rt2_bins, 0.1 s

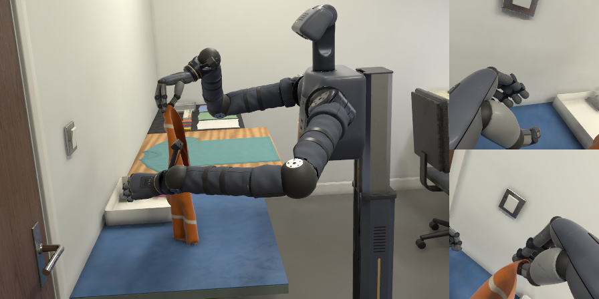R 559 51 438, 31 27 -91, 89 26 37, 0, tips 14 39 125, 23 49 125, 4 49 126, -13 47 121, -28 49 109. L 616 227 238, 9 -83 -55, -98 2 -18, 46, tips 15 -16 124, 21 -78 125, 4 -77 126, -12 -78 122, -28 -80 109. Base. Camera 372 1731 748, 0 -97 -26, -100 1 -6

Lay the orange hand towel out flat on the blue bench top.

0 128 128 128 128 128 128 254 128 128 128 128 128 128 128 128 128 128 128 128 128 128 128 124 135 132 121 132 128 141 128 126 128 128 129 128 128 130 128 128 131 128 128 130 128 128 128 128
